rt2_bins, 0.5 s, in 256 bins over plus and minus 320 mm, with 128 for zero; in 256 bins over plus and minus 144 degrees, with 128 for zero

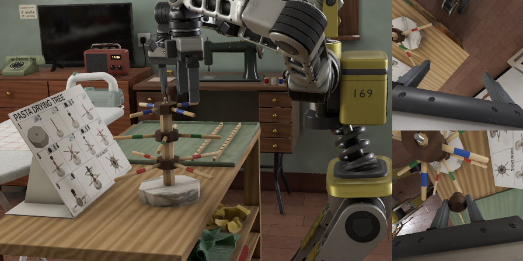R 441 -23 1070, 0 0 -100, 99 -13 0, 34. L 300 345 1135, 0 0 -100, -42 91 0, 110. Base. Camera -48 1684 1391, 24 -94 -24, -97 -23 -4

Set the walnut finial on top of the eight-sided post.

0 125 159 143 128 128 141 255 128 128 128 128 128 128 0 128 128 128
